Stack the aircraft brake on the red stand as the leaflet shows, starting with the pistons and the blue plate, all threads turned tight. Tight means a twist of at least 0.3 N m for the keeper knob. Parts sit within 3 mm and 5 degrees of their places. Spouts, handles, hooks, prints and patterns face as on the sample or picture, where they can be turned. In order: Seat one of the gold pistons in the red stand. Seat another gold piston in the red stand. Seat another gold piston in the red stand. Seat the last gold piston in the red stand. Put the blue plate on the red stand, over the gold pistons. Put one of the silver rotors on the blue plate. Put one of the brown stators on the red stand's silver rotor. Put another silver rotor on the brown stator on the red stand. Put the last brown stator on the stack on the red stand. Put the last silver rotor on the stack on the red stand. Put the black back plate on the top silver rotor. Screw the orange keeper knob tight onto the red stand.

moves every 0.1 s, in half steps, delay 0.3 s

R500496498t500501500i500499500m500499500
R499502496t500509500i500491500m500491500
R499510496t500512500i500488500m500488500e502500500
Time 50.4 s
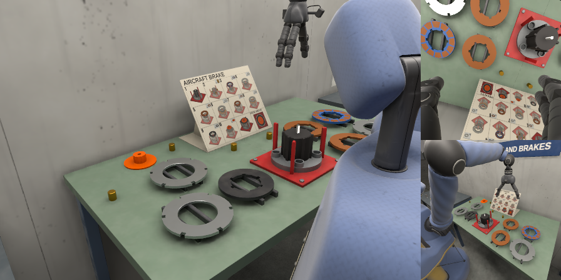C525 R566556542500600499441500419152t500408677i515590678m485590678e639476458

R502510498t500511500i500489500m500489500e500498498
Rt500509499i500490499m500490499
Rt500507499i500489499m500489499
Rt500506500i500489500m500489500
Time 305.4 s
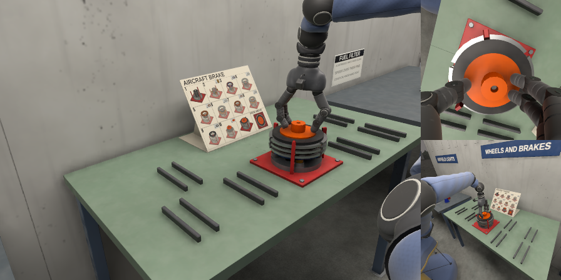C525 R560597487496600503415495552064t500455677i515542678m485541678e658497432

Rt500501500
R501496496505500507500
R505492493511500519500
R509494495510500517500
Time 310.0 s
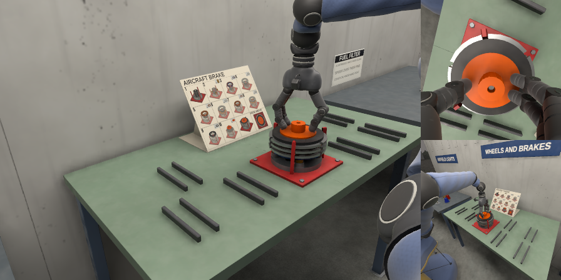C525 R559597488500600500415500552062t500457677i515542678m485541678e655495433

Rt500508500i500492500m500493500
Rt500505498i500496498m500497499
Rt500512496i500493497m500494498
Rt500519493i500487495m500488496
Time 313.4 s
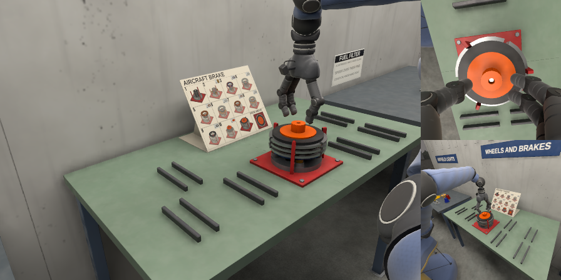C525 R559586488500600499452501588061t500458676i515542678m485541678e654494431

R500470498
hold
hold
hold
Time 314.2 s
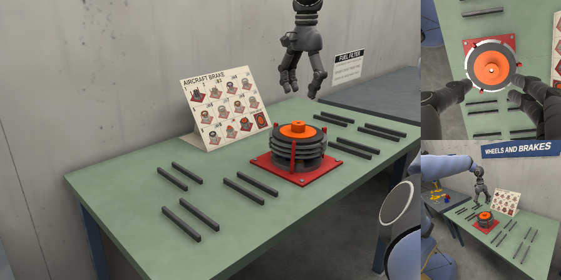C525 R559570488500600499452501588061t500458676i515542678m485541678e649484422

hold
hold
hold
hold
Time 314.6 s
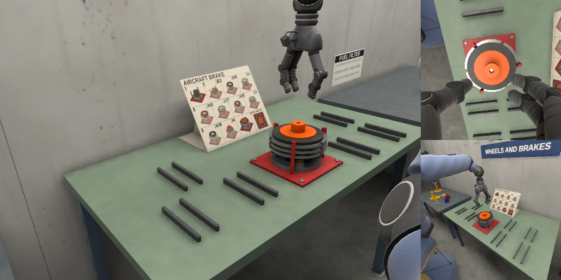C525 R559570488500600499452501588061t500458676i515542678m485541678e649484421

hold
hold
hold
hold
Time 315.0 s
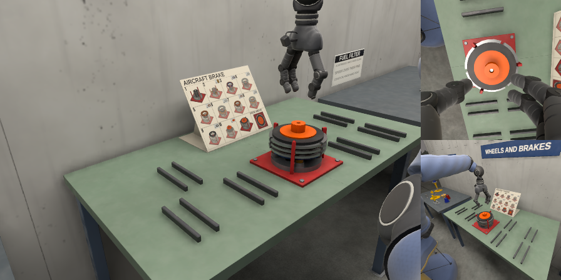C525 R559570488500600499452501588061t500458676i515542678m485541678e649484421

done
